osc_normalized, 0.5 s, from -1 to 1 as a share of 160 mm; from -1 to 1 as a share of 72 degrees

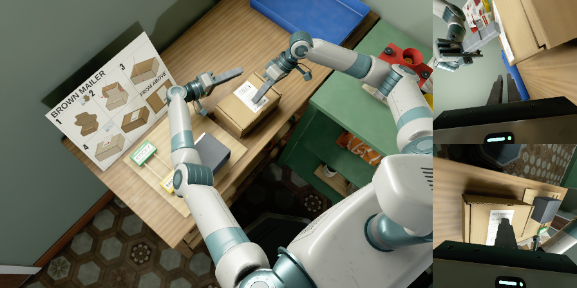R 583 -189 944, 3 56 -83, -18 82 55, 0. L 704 -201 966, -10 -99 -13, 25 11 -96, 12. Base. Camera 187 300 2069, 28 -22 -93, -60 -80 1

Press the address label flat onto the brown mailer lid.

[0.016, 0.001, 0.064, 0.000, 0.000, 0.000, 1.00, 0.000, 0.000, 0.000, 0.000, 0.000, 0.000, 0.81, 0.000, 0.000, 0.000]
